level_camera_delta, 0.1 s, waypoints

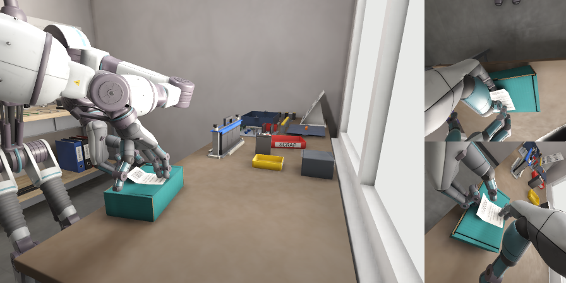R -185 266 587, 10 96 -26, 39 20 90, 119, tips 21 -29 142, 30 146 143, 6 146 144. L -238 258 683, 89 46 -4, 45 -86 24, 13, tips 21 -35 153, 23 -83 156, 8 -54 93. Base. Camera 364, 0 26 97, 100 0 0

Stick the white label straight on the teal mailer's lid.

R500506498496502501500t500500500i501500501m500500500 L501501499500501500501t500500500i500499500m501501500 B501500500
